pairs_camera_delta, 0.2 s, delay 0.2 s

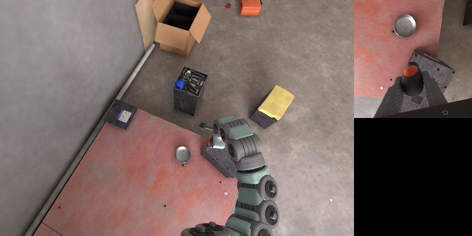R 183 122 879, 0 37 93, 11 -93 36, 34. Base. Head -26 69. Camera 1287, 0 -36 -93

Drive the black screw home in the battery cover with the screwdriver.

position x=-2 y=-7 z=+1 rotation rx=+0.0 ry=-16.2 rz=-41.4 grip=-9 | base forward=+0 left=+0 turn_left=+0.0
